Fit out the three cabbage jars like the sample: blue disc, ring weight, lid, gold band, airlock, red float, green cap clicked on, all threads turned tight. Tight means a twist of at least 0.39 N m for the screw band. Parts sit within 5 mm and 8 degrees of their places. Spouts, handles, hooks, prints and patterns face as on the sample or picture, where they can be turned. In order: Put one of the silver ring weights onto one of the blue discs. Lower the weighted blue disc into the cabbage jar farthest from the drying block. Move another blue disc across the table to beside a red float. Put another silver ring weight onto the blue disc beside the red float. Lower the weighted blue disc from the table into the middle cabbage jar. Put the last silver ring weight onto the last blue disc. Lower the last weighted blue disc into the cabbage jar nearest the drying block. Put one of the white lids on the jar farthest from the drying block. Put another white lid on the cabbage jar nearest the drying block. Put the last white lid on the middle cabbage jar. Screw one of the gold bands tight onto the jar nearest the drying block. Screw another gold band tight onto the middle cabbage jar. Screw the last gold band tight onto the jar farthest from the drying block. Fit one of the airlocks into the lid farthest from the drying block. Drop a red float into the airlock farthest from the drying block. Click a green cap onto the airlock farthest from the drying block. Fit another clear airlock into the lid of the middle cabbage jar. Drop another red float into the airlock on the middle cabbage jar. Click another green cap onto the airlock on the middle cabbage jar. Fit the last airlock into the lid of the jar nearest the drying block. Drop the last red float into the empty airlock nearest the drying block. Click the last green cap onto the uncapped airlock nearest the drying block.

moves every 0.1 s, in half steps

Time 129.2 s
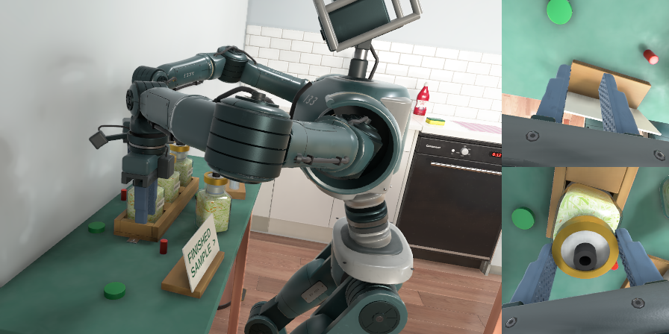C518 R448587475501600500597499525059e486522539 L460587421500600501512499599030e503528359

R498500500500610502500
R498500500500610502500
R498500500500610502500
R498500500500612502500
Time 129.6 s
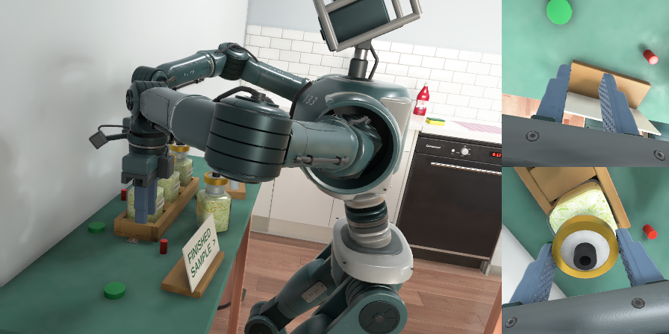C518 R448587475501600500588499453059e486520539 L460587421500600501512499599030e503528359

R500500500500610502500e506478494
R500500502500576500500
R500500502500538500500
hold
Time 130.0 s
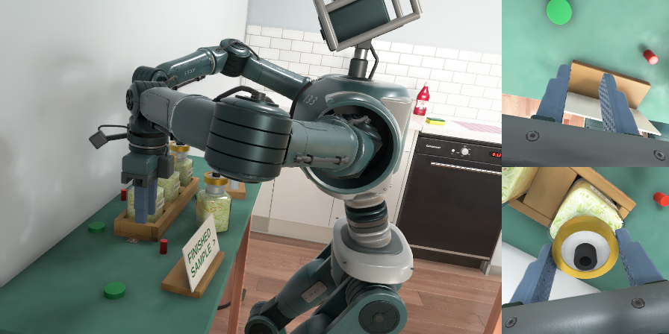C518 R448587475500600500564500423059e487518538 L460587421500600501512499599030e503528359

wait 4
R496500502
hold
hold
hold
R496500502500510500511
hold
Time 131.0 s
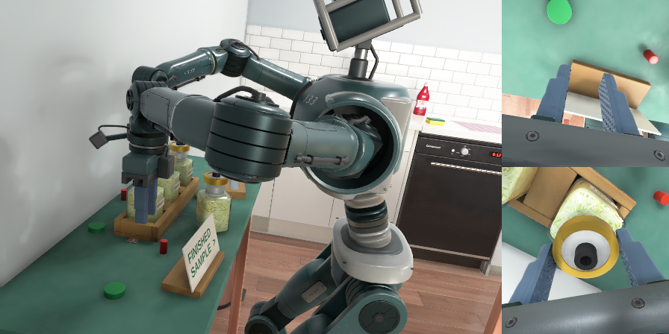C518 R447587475500600500563500422065e487518538 L460587421500600501512499599030e503528359

R500500498
hold
hold
hold
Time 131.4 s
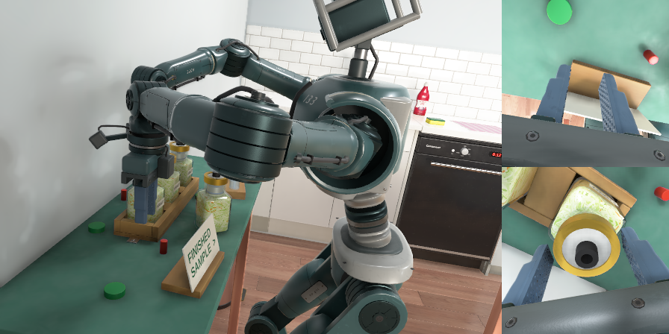C518 R447587475501600500560500420070e487518538 L460587421500600501512499599030e503528359

hold
hold
R502500500
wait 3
R500488500
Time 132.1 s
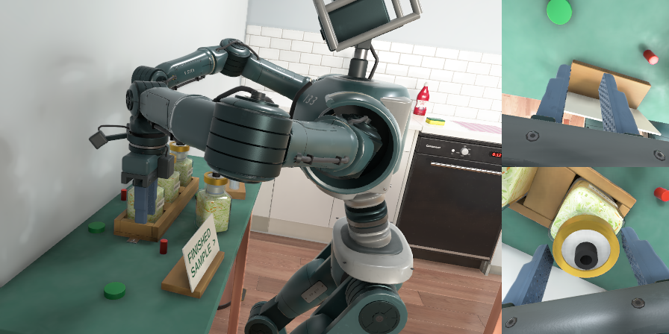C518 R448587475501600500560500420070e487517538 L460587421500600501512499599030e503528359

R502474500
R504456504500498502500
R509448513500494500477
R525454534500482500500
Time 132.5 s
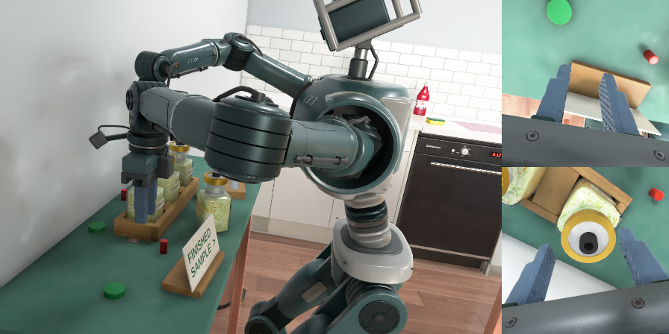C518 R449578477500600500563500422061e489513539 L460587421500600501512499599030e503528359

R544470557500472500500
R553484572500466500500
R554494576500464500500
R556500577500462498500
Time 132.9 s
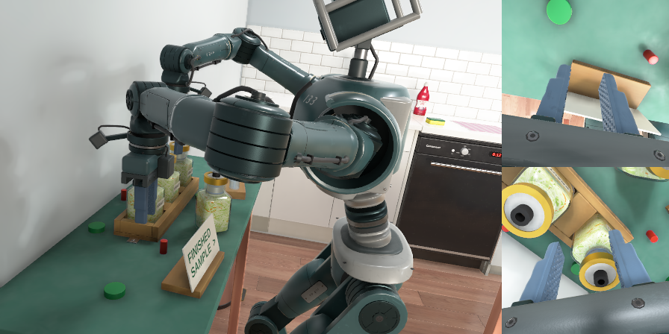C518 R460575492499600500580500440047e493509556 L460587421500600501512499599030e503528359

R556504575500462498500e536496583
R556508575500462498500e540500579
R556512575500462500500
R556514577502464500500
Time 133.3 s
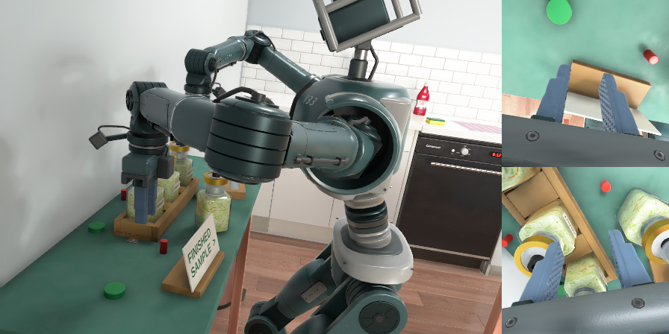C518 R471576508499600499593500464047e502510574 L460587421500600501512499599030e503528359

R554516576502464498500
R556520575502464498500
R556524577500462498500
R556526577500462498500e567528571
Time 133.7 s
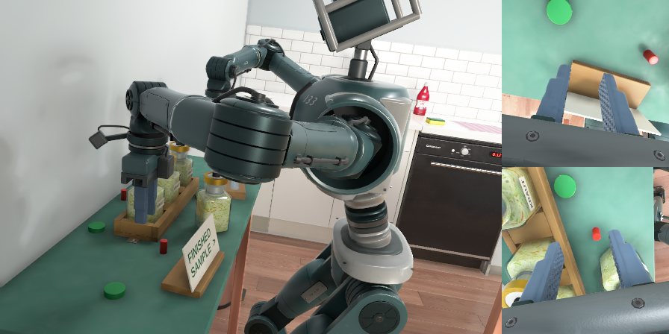C518 R483581524500600500600500490047e513515590 L460587421500600501512499599030e503528359

R554530576500464498500e571530566
R554536574502464500500
R555542572502464500500
R549552564500468500500
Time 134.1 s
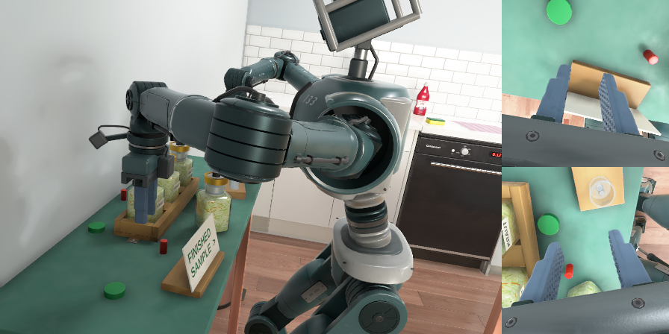C518 R494588539500600500599500516047e529523603 L460587421500600501512499599030e503528359

R540558553500474498500
R525550534500482498500
R511536515
R502518504502498500500
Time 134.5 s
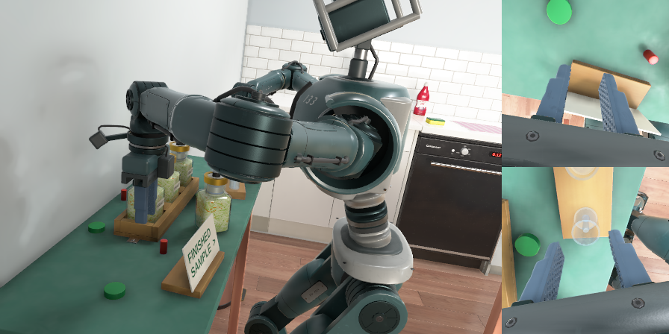C518 R499598545501600499596500527047e538531609 L460587421500600501512499599030e503528359

hold
R500500500
hold
R500502500
R500510500
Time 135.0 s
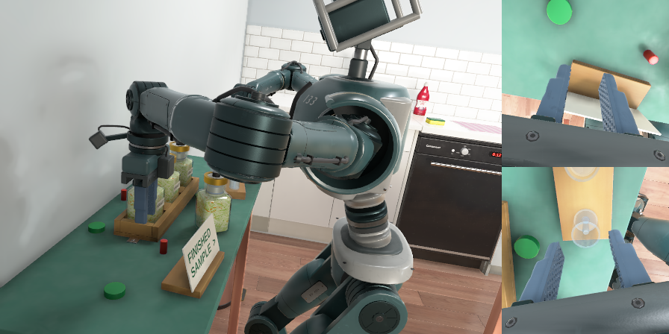C518 R498598545500600500596500527047e538531608 L460587421500600501512499599030e503528359

R502522500
R502538500
R500550500e490510499
R500552500e486510497
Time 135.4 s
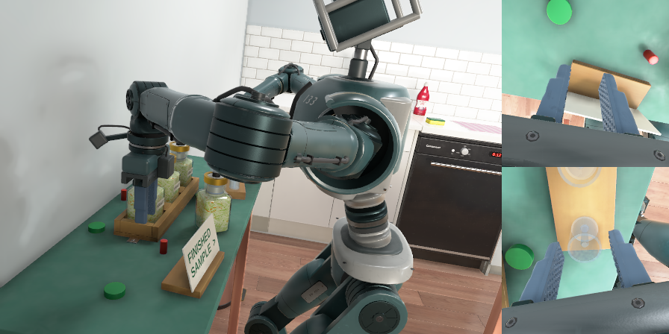C518 R499607545501600500596499527047e536533608 L460587421500600501512499599030e503528359

R500546500
R500532500
R500516500
R500504500
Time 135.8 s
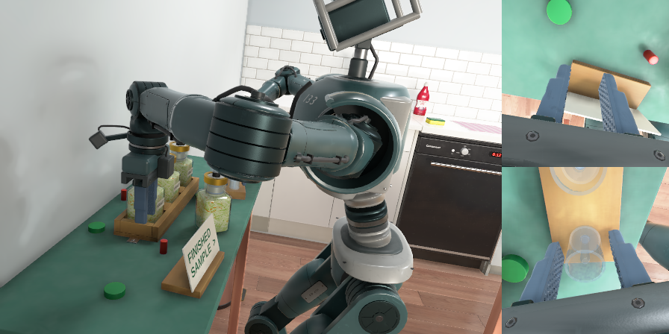C518 R499612545500600500596500527047e534535608 L460587421500600501512499599030e503528359

hold
R500500500500500500478
hold
hold
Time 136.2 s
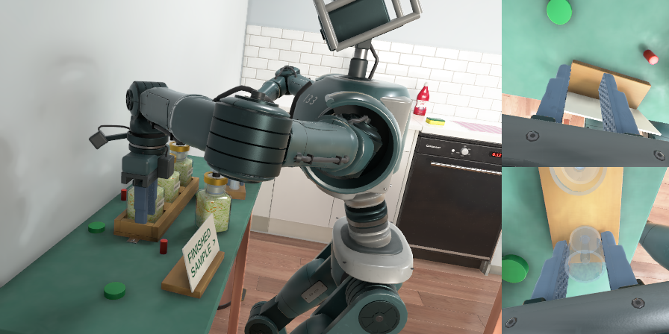C518 R499612545500600500596500527032e534535608 L460587421500600501512499599030e503528359

hold
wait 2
R500488500500500500490
R500472500
R498452496
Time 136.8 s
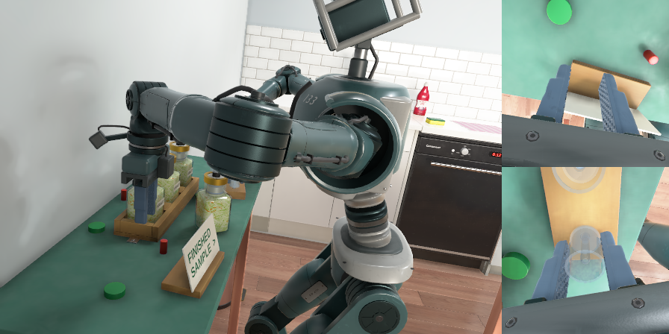C518 R499610545500600500596500527031e535534608 L460587421500600501512499599030e503528359

R493438489
R476432470
R460432449e438452467
R447434432e420442450
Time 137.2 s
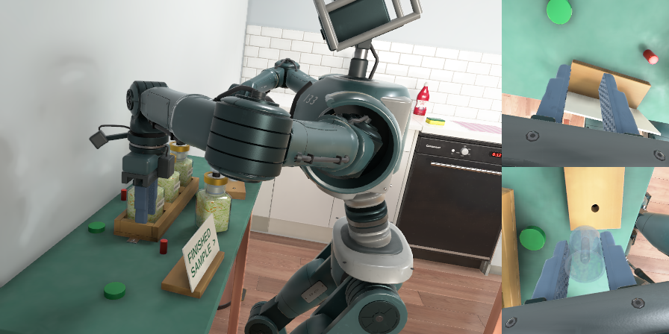C518 R494596539500600500596499527031e529528605 L460587421500600501512499599030e503528359

R444438423
R442444419
R440448419
R438450417
